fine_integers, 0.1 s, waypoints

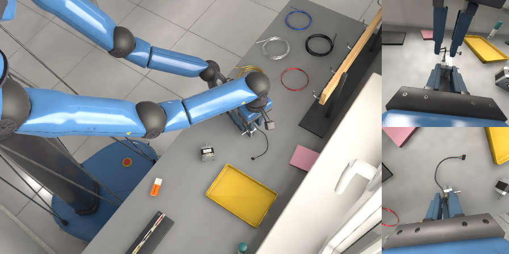R 640 -78 67, 0 0 -100, -90 -44 0, 21. L 618 -53 24, 40 -84 -38, -90 -43 0, 25. Camera 461 -679 1204, -2 48 -87, 99 -14 -10
64002,-7821,6700,26647,-16633,32,2079,61813,-5307,2422,18662,-11721,12549,2533

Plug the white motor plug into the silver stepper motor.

64003,-7819,7700,26579,-16613,214,2079,61833,-5329,2440,18644,-11804,12543,3933
